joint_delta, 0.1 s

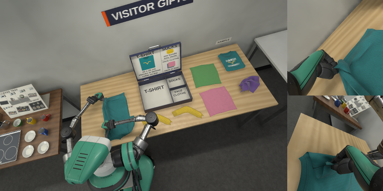R joints 104 47 -96 132 67 -53 34, 396 7 845, 0 0 -100, 52 86 0, 0, tips 13 37 125, 22 49 125, 4 51 126, -12 48 122, -28 49 109. L joints 102 16 -93 58 71 -53 34, 726 31 840, 0 -1 -100, -97 26 0, 0, tips 14 -40 124, 21 -52 126, 4 -44 124, -13 -47 121, -27 -49 109. Torso joints 159. Base. Camera -146 -447 2270, 48 4 -87, -21 -97 -16

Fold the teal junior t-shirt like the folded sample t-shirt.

R489500493499482506504500t506536483i497481491m501490495r500499500l500501500 L494496500492497505499500t505471486i498520491m501505497r500500500l500499500 B500500500
